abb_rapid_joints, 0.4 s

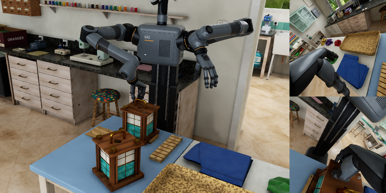R joints 83 51 -91 117 123 -66 -90, 362 -42 202, 2 -1 -100, -93 37 -3, 26, tips 17 26 123, 26 69 124, 6 69 124, -14 42 56. L joints 48 110 -38 127 -104 82 -96, 452 336 390, 0 -1 -100, -71 -70 1, 96, tips 17 13 122, 29 -106 123, 6 -107 125, -18 -107 121. Torso joints 777. Base. Camera 1789 485 824, -88 -29 -37, -33 94 3
T_ROB_R: MoveAbsJ [83.2,51.5,-91.4,117.4,122.6,-66.2,-89.9], vmax, fine, tool0;
T_ROB_R: g_MoveTo 26.2;
T_ROB_R: Set_thumb [17.3,25.8,123.2];
T_ROB_R: Set_index [25.5,68.6,124.0];
T_ROB_R: Set_middle [5.6,68.5,124.1];
T_ROB_R: Set_ring [-13.5,42.5,56.3];
T_ROB_L: MoveAbsJ [48.0,110.3,-37.6,126.9,-104.4,81.5,-95.8], vmax, fine, tool0;
T_ROB_L: g_MoveTo 96.0;
T_ROB_L: Set_thumb [16.9,12.7,121.9];
T_ROB_L: Set_index [29.1,-106.0,123.5];
T_ROB_L: Set_middle [5.6,-106.9,124.6];
T_ROB_L: Set_ring [-18.0,-107.0,121.0];
Set_torso [777.3];
Set_base [0.0,0.0,0.0];

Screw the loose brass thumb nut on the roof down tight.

T_ROB_R: MoveAbsJ [86.2,37.3,-92.2,112.3,116.5,-89.1,-120.8], vmax, fine, tool0;
T_ROB_R: g_MoveTo 28.8;
T_ROB_R: Set_thumb [17.3,23.5,123.2];
T_ROB_R: Set_index [25.5,69.5,123.9];
T_ROB_R: Set_middle [5.6,68.7,124.1];
T_ROB_R: Set_ring [-13.5,41.5,61.3];
T_ROB_L: MoveAbsJ [48.0,110.3,-37.6,127.0,-104.4,81.5,-95.7], vmax, fine, tool0;
T_ROB_L: Set_thumb [16.8,12.6,122.0];
